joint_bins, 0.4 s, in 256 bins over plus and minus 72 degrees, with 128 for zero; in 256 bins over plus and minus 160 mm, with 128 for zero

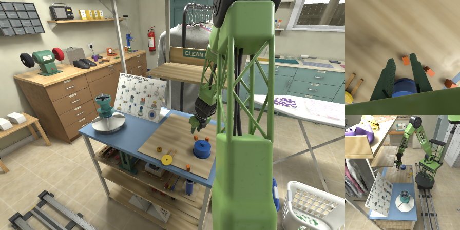R joints 19 27 128 45 11 -70, 692 -179 65, 31 4 -95, 14 -99 0, 31. Torso joints 566. Base. Head -17 33. Camera 25 168 667, 80 -25 -55, -29 -96 0

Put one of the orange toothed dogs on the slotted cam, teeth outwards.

128 128 128 128 128 128 77 128 128 128 127 128 128
